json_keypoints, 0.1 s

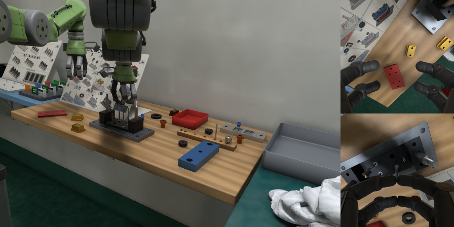R 528 175 93, 0 0 -100, 39 92 0, 0, tips 18 -8 131, 18 7 131, -18 6 131, -18 -6 131. L 507 397 164, 0 0 -100, -79 -61 0, 54, tips 18 35 135, 18 -35 135, -18 -35 134, -18 35 135. Base. Camera -211 -455 388, 82 47 -32, 51 -86 7
{"right": {"points": [527.4, 174.5, 212.9, 523.8, 165.4, 92.9, 531.5, 183.9, 92.9], "thumb": [18.4, -7.9, 131.1], "index": [18.4, 7.3, 131.5], "middle": [-18.4, 6.1, 130.6], "ring": [-18.4, -6.5, 130.6]}, "left": {"points": [507.0, 397.7, 284.2, 477.4, 374.7, 164.4, 536.2, 419.6, 164.1], "thumb": [18.5, 35.1, 134.7], "index": [18.4, -34.9, 134.9], "middle": [-18.4, -35.1, 134.4], "ring": [-18.4, 35.2, 134.6]}, "base": [0.0, 0.0, 0.000]}

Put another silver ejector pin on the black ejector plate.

{"right": {"points": [527.3, 174.5, 211.2, 523.7, 165.4, 91.1, 531.4, 183.9, 91.2], "thumb": [18.4, -4.6, 128.6], "index": [18.4, 2.3, 128.5], "middle": [-18.4, 2.8, 128.6], "ring": [-18.4, -3.2, 128.5]}, "left": {"points": [506.9, 397.6, 284.4, 477.1, 374.5, 164.6, 536.1, 419.6, 164.2], "thumb": [18.4, 34.9, 135.3], "index": [18.4, -35.7, 134.5], "middle": [-18.4, -35.4, 134.5], "ring": [-18.4, 34.9, 135.2]}, "base": [0.1, 0.0, 0.000]}
